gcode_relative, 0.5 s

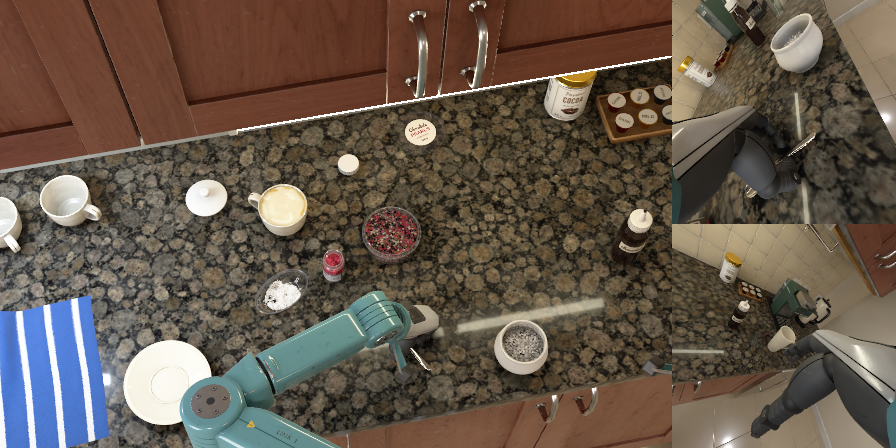R 463 1 286, 0 0 -100, 100 0 0, 96, tips 15 -12 123, 21 106 124, 4 106 125. L 355 407 0, -17 4 -99, -95 26 17, 9, tips 18 -30 106, 18 -64 108, 6 -43 74. Camera -174 126 1579, 37 29 -88, 57 -82 -4

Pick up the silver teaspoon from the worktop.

T2 G91 G1 X0.1 Y0.2 Z-2.4
T2 M100 (index) -0.6 -0.5 -1.0
